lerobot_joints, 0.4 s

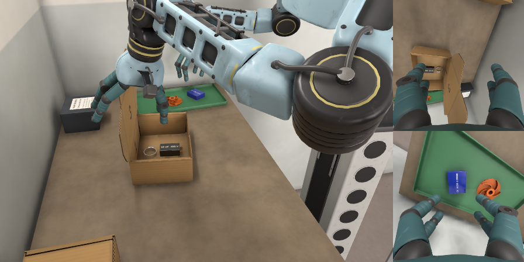R joints -20 21 20 111 27 -91 -49, 327 -406 89, 9 1 -100, 78 63 7, 61, tips 19 -39 131, 19 38 131, -19 38 131, -19 -38 131. L joints 39 45 -48 115 51 -86 -114, 482 150 250, 30 -17 -94, 93 26 25, 112, tips 19 66 131, 19 -66 131, -19 -66 131, -19 66 131. Torso joints 818. Base. Camera 393 693 554, -7 -83 -55, -100 8 -1
{"right_j1.pos": -20.4, "right_j2.pos": 20.8, "right_j3.pos": 19.9, "right_j4.pos": 110.9, "right_j5.pos": 26.9, "right_j6.pos": -91.4, "right_j7.pos": -48.7, "right_grip.pos": 55, "right_thumb_x.pos": 18.6, "right_thumb_y.pos": -39.1, "right_thumb_z.pos": 131.4, "right_index_x.pos": 18.6, "right_index_y.pos": 38.4, "right_index_z.pos": 131.4, "right_middle_x.pos": -18.6, "right_middle_y.pos": 38.4, "right_middle_z.pos": 131.4, "right_ring_x.pos": -18.6, "right_ring_y.pos": -38.4, "right_ring_z.pos": 131.4, "left_j1.pos": 39.0, "left_j2.pos": 44.7, "left_j3.pos": -48.0, "left_j4.pos": 115.4, "left_j5.pos": 51.2, "left_j6.pos": -85.7, "left_j7.pos": -113.7, "left_grip.pos": 100, "left_thumb_x.pos": 18.6, "left_thumb_y.pos": 66.2, "left_thumb_z.pos": 131.2, "left_index_x.pos": 18.6, "left_index_y.pos": -66.2, "left_index_z.pos": 130.7, "left_middle_x.pos": -18.6, "left_middle_y.pos": -66.0, "left_middle_z.pos": 130.9, "left_ring_x.pos": -18.6, "left_ring_y.pos": 66.0, "left_ring_z.pos": 130.8, "t1.pos": 818.3, "forward.pos": 0.0, "left.pos": 0.0, "turn_left.pos": 0.0}

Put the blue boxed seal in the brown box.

{"right_j1.pos": -20.1, "right_j2.pos": 19.2, "right_j3.pos": 13.3, "right_j4.pos": 104.5, "right_j5.pos": 22.7, "right_j6.pos": -87.9, "right_j7.pos": -47.8, "right_grip.pos": 55, "right_thumb_x.pos": 18.6, "right_thumb_y.pos": -39.3, "right_thumb_z.pos": 131.4, "right_index_x.pos": 18.6, "right_index_y.pos": 38.8, "right_index_z.pos": 131.4, "right_middle_x.pos": -18.6, "right_middle_y.pos": 38.8, "right_middle_z.pos": 131.4, "right_ring_x.pos": -18.6, "right_ring_y.pos": -38.7, "right_ring_z.pos": 131.4, "left_j1.pos": 39.0, "left_j2.pos": 44.7, "left_j3.pos": -48.0, "left_j4.pos": 115.3, "left_j5.pos": 51.2, "left_j6.pos": -85.7, "left_j7.pos": -113.7, "left_grip.pos": 100, "left_thumb_x.pos": 18.6, "left_thumb_y.pos": 66.2, "left_thumb_z.pos": 131.2, "left_index_x.pos": 18.6, "left_index_y.pos": -66.1, "left_index_z.pos": 130.8, "left_middle_x.pos": -18.6, "left_middle_y.pos": -65.9, "left_middle_z.pos": 131.0, "left_ring_x.pos": -18.6, "left_ring_y.pos": 65.9, "left_ring_z.pos": 130.9, "t1.pos": 818.3, "forward.pos": -0.1, "left.pos": 0.0, "turn_left.pos": 0.0}
